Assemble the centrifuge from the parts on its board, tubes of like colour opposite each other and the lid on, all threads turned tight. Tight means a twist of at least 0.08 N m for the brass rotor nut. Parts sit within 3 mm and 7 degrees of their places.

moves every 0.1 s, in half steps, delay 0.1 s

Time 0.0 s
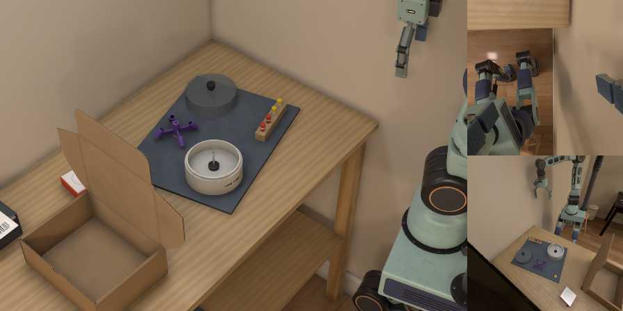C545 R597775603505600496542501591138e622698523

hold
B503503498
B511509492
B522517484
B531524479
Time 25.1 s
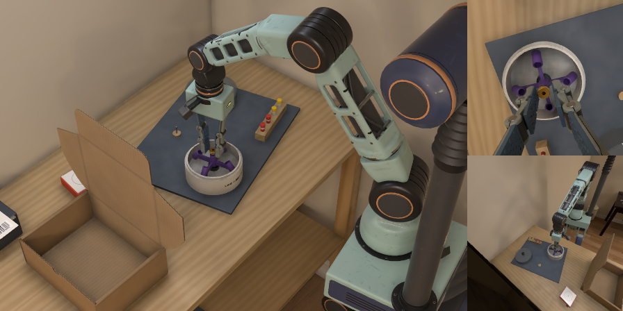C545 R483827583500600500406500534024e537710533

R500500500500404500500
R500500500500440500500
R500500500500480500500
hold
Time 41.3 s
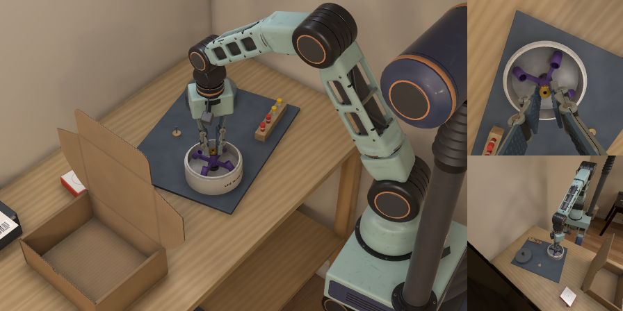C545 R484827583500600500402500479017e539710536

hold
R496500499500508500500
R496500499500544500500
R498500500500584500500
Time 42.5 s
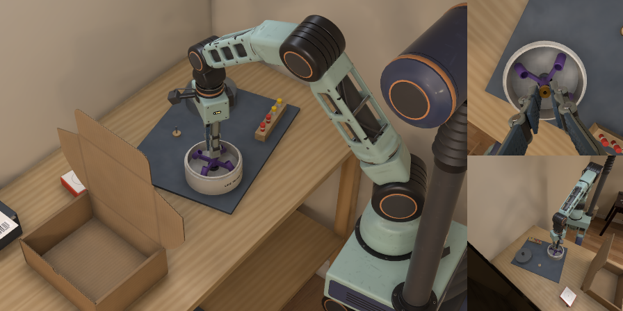C545 R484827583500600500475500597017e533712528

R496498501502608500500
R498498501502608500500
R498498501502608500500e476514470
R498498501501608502500
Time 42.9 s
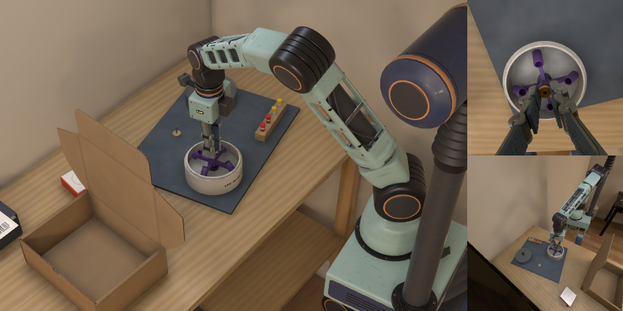C545 R484827583501600500553500585017e528714523

R498498501504608501500
R498498501504608501500
R498496501502606500500e472522469
R498496501502606500500
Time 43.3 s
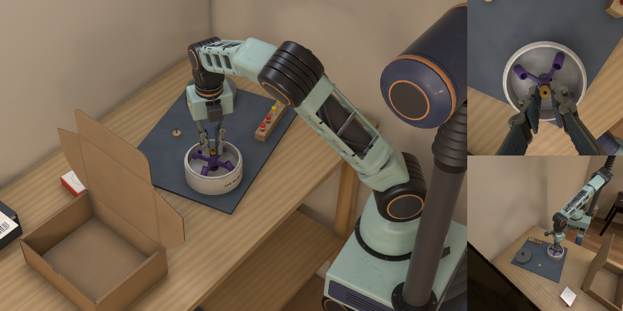C545 R484827583501600500598499520017e523718517

R498496501502606500500
R500496502501608502500
R500496502501604502500e474530471
R500496502502606500500
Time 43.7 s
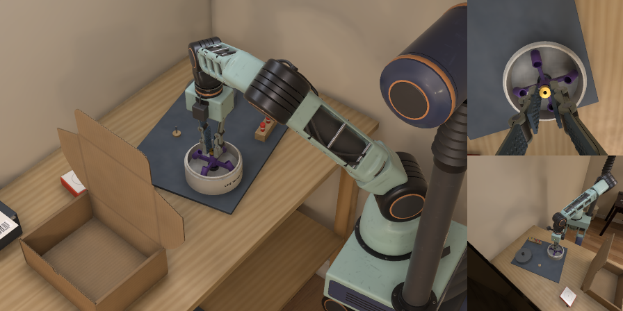C545 R483828583501600499582499443017e517723511

R500496502502606500500
R500496502504604501500
R500496502502606500500e473536475
R500496502502606500500
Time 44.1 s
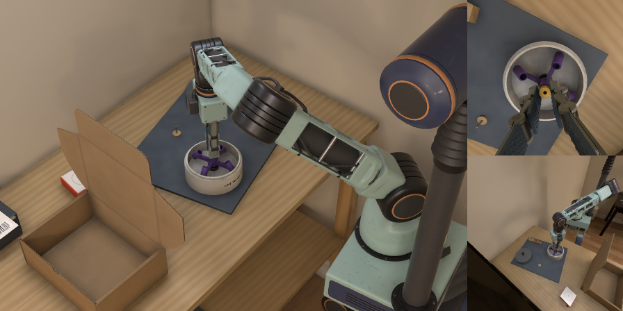C545 R483828583500600499516499401017e512730506

R500496502502606500500
R500496500502600500500
R500496500502562500500
hold
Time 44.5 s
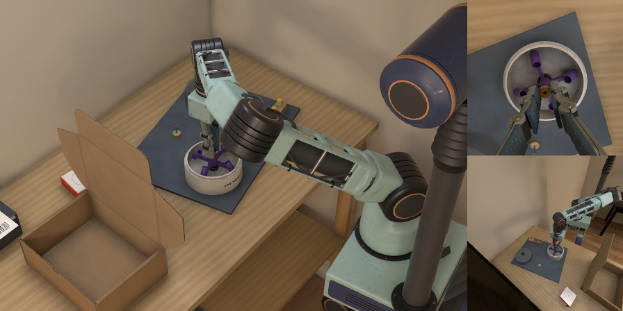C545 R483828583500600499441499419017e506738502

hold
hold
R500496500500500500510
R500496500502500500507
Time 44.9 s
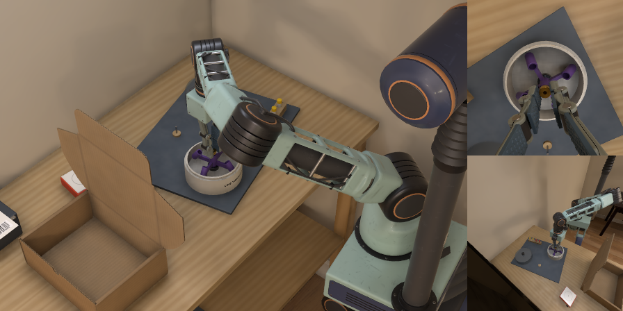C545 R483828583500600499434499425017e506739502

R500498500
hold
R500502500498492500500e496506501
R500502500498478500500e500500502
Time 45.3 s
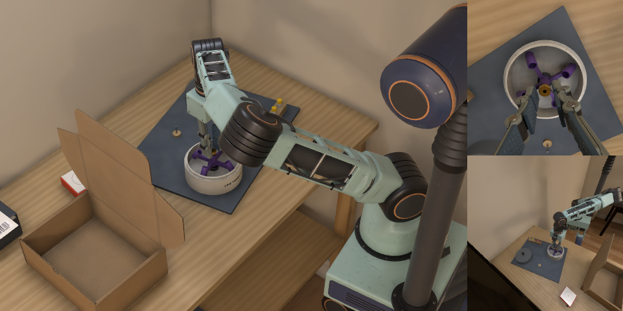C545 R483827583500600500434500425024e506738501

R500502500500452498500
R502500500500422498500
R500500500498402500500
R500500500498398500500e523466518
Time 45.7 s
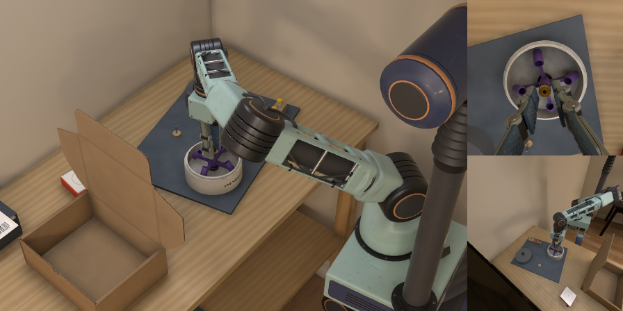C545 R483827583500600500465500406024e508736503

R500500500500398500500
R500500500500398500500
R500498500500398498500
R500498500500396498500e524474520
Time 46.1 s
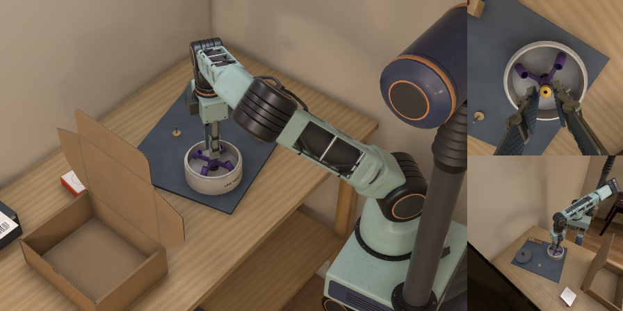C545 R483827583500600500541500409024e513728507

R500500500498396500500
R500500500498398500500
R500500500500398500500
R500500500500398498500e522478522
